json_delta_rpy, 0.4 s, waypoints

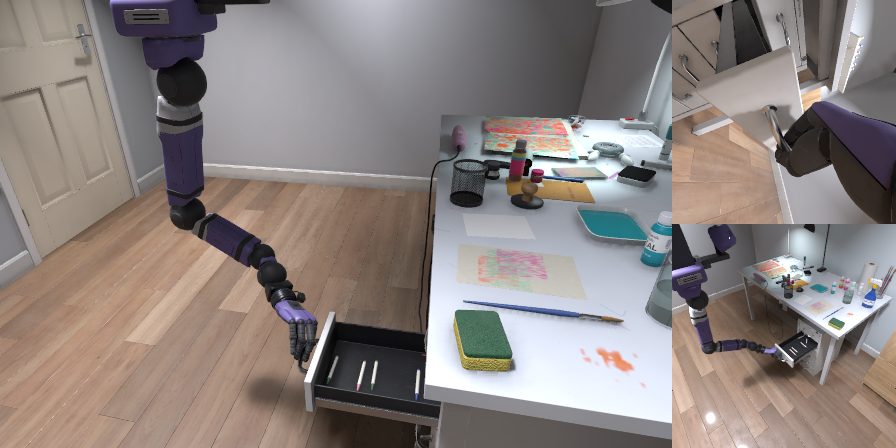R 347 -250 29, 16 -66 -73, 80 -36 49, 1, tips 14 44 121, 18 55 121, 4 67 123, -12 54 118, -28 60 108. Base. Camera 610 -987 803, -20 86 -47, 98 22 -2

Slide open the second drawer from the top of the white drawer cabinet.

{"arm": {"position": {"x": -21.7, "y": -2.3, "z": -0.3}, "rotation": {"roll": 0.4, "pitch": 0.8, "yaw": -1.1}, "grip": 0.00, "thumb": {"thumb_x": 4.7, "thumb_y": 29.0, "thumb_z": -18.0}, "index": {"index_x": 2.0, "index_y": -14.4, "index_z": -5.7}, "middle": {"middle_x": 0.5, "middle_y": -12.6, "middle_z": -4.4}, "ring": {"ring_x": 0.0, "ring_y": -1.0, "ring_z": 0.0}, "little": {"little_x": 0.0, "little_y": -2.0, "little_z": 0.0}}, "base": {"forward": 0.0, "left": 0.2, "turn_left": 0.0}}
